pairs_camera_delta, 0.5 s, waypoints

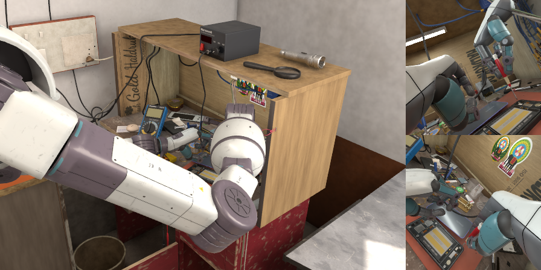R 96 73 1416, -11 85 52, 26 -48 84, 0, tips 21 44 153, 24 70 155, 9 56 79. L 24 67 1493, 71 49 50, -59 81 5, 0, tips 24 -45 133, 27 -72 136, 9 -54 92. Base. Camera 1592, 3 -88 -47

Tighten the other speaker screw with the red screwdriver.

R: position x=-1 y=+4 z=+1 rotation rx=+0.2 ry=+0.0 rz=+0.3 thumb thumb_x=+2 thumb_y=+13 thumb_z=-4 index index_x=+2 index_y=-14 index_z=-5 | L: position x=+0 y=+1 z=+0 thumb thumb_x=+0 thumb_y=+0 thumb_z=+0 index index_x=+0 index_y=+0 index_z=+0 middle middle_x=+0 middle_y=+0 middle_z=+0 | base forward=+0 left=+0 turn_left=+0.0
